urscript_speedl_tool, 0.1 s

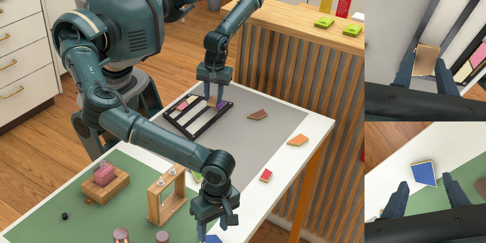R 76 856 672, -1 100 -1, -84 -2 -54, 55. L 108 843 1218, 1 100 -1, -93 1 36, 33. Base. Camera 911, 0 61 79, 100 0 0

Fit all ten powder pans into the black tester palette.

speedl(in_tool([0.000, 0.000, 0.000, 0.00, 0.00, 0.00]), a=5) # right
rq_move(127) # right
speedl(in_tool([-0.066, 0.116, 0.057, 0.02, -0.01, 0.64]), a=5) # left
rq_move(197) # left
set_base([0.000, 0.000, 0.00])
